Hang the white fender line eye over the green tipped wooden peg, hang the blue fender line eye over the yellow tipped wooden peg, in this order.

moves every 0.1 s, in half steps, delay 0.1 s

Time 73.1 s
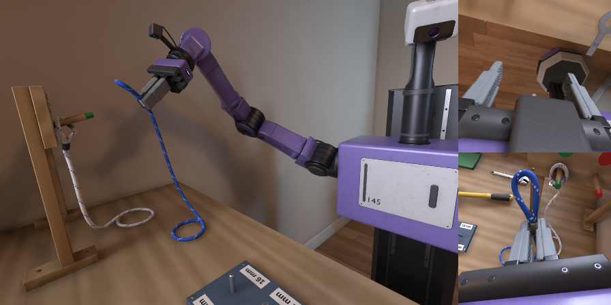C512 R452496379445562443420481557012e518519459 L609537268500600500434500575094e636488347

R429484576454550513500e490550555
R423520577459544512500
R419552568465538508500
R417568560471532507500
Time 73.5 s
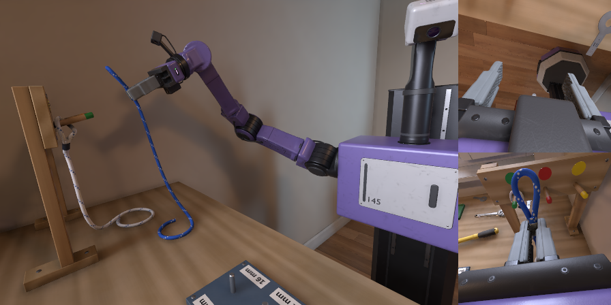C512 R437495393424541449443497582012e517529470 L609537268500600500434500575094e636488347

R418578550475528507500
R417580544477526506500
R426574538481524506500
R437564532482520503500
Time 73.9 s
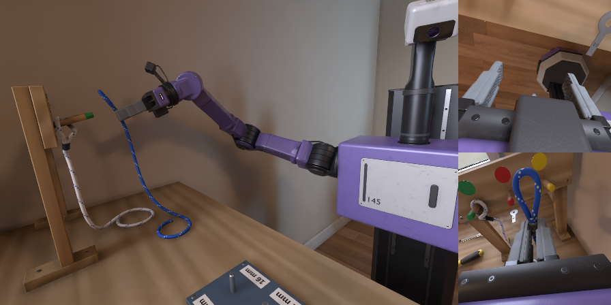C512 R425506400417532455455507589012e516536475 L609537268500600500434500575094e636488347

R455546522488514502500
R470530516492510501500
R483516509
hold
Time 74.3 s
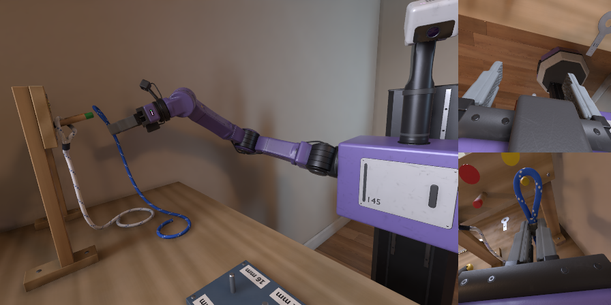C512 R417514403413528460462513592012e516540477 L609537268500600500434500575094e636488347

R498502502498502502500
hold
hold
hold
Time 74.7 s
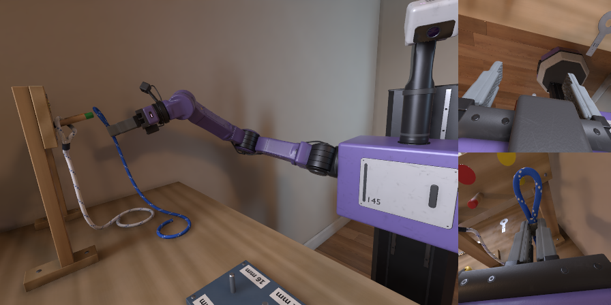C512 R417515404412527461463513592012e516541477 L609537268500600500434500575094e636488347

hold
hold
hold
R495496493
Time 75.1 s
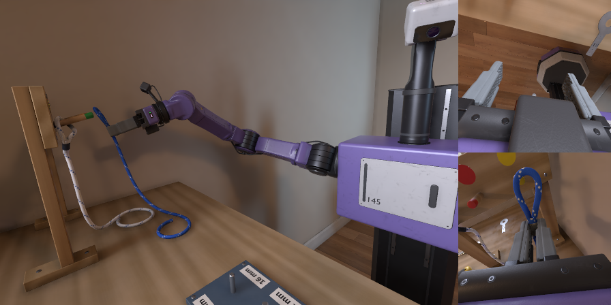C512 R417515404412527461463513592012e516541477 L609537268500600500434500575094e636488347

R487496484
R477498476
R472502471
R469506473
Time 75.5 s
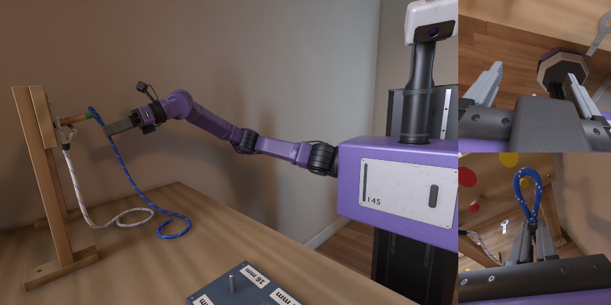C512 R413515400412527461463513592012e515539473 L609537268500600500434500575094e636488347

R467510476
R465512476
R465512474
R464510472
